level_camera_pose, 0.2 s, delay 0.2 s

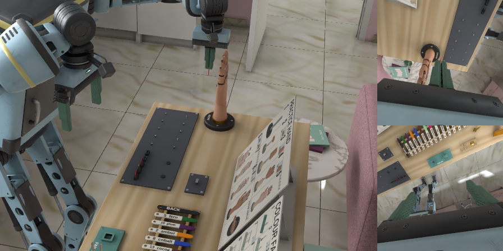R -212 671 1036, 0 100 0, -39 0 -92, 110. L 94 838 1590, -1 100 0, -98 -1 21, 1. Base. Camera 1100, 2 56 83, 100 -3 0
R447668509500600500461500408110 L523710648499600500402499521001 B500500500

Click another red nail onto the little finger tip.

L533702656500600500402499521000
